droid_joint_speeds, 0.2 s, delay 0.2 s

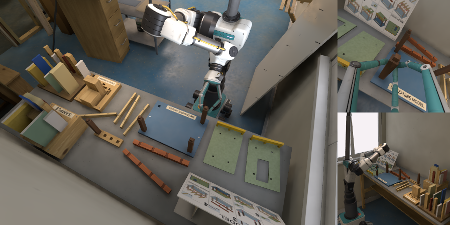R joints 127 5 -103 136 -123 90 38, 457 78 149, 79 15 -59, 16 -99 -4, 16, tips 0 -23 199, 6 9 196, -6 8 196. Torso joints 250. Base. Camera 945 200 927, -43 -30 -85, -51 86 -5

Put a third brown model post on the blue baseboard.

[-0.04, -0.03, -0.04, 0.00, -0.05, 0.02, 0.04, 0.99, 0.000, 0.000, 0.000, 0.005, -0.006, 0.000, -0.005, -0.001, -0.001, 0.000, 0.000, 0.000, 0.00]
